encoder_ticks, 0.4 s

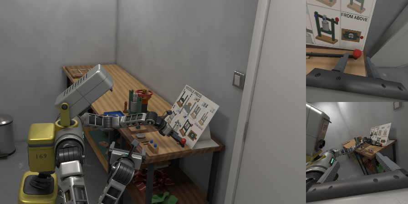R joints 7 50 48 124 -40 86 -17, 275 -269 1110, 25 97 -7, 95 -26 -15, 110. L joints 59 34 -47 88 -152 69 40, 665 227 899, 81 2 -59, 2 -100 0, 50. Torso joints 295. Base. Camera 41 -1432 1746, 25 91 -34, 97 -24 7
2128,2617,2595,3457,1589,3021,1856,110,2715,2440,1517,3052,320,2828,2502,50,295,0,0,2048

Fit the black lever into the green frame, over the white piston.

2128,2617,2595,3456,1589,3021,1856,110,2717,2435,1517,3042,321,2823,2500,50,295,0,0,2048
